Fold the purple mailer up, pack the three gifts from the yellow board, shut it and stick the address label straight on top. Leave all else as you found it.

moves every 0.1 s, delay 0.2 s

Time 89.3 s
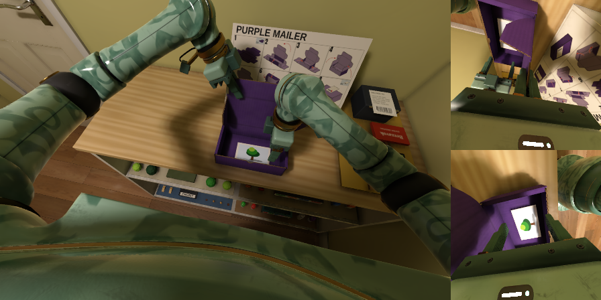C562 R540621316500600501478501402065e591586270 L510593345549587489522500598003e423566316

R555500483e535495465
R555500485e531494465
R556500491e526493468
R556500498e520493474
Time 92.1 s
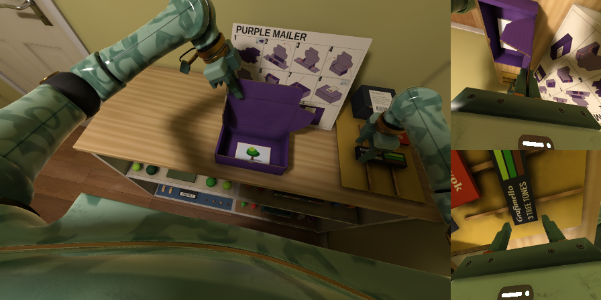C562 R614635320508600497475499403064e610585250 L510593345549587489521500598003e423566316

hold
hold
hold
R500500500500500500460
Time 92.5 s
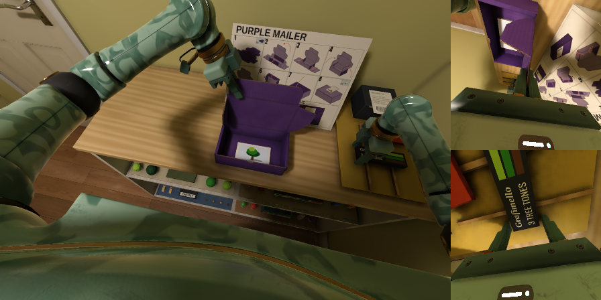C562 R614639320508600498476500403064e609587249 L510593345549587489521500598003e423566316

R500500500500500500460
R499499500500500500460
R499499499500500500490
R500499499500500500490
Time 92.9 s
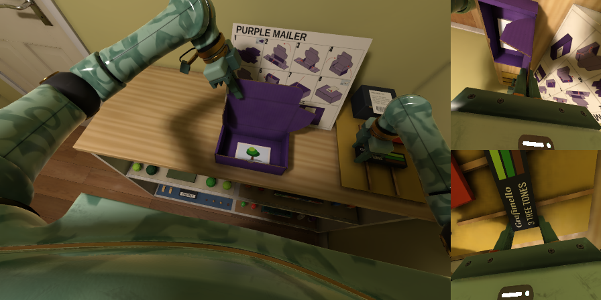C562 R614639320508600498476500403049e609587249 L510593345549587489521500598003e423566316

R500499500500500500490
R500499500
hold
hold
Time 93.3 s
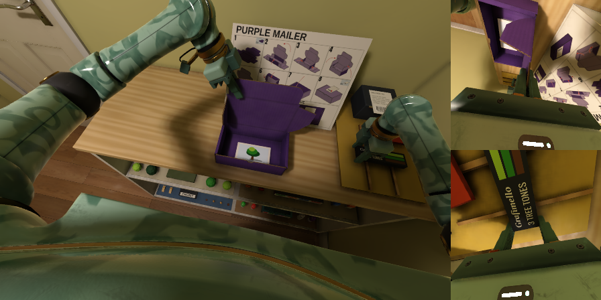C562 R614639320508600498476500403049e609587249 L510593345549587489521500598003e423566316

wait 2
R500493500e498501501
R498484500
R490471497
R480462493
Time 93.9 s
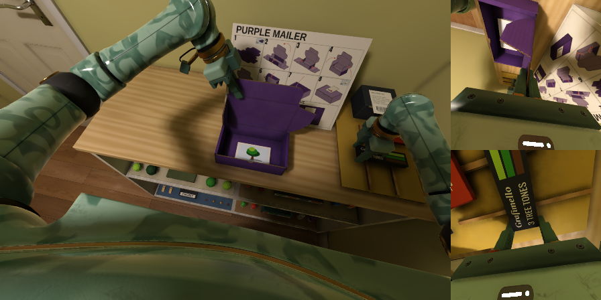C562 R614637320508600498475500403049e609587249 L510594345549587489522500598003e423566316

R467468487
R457482483499499501500
R451490480499499502500
R449493480500499503500
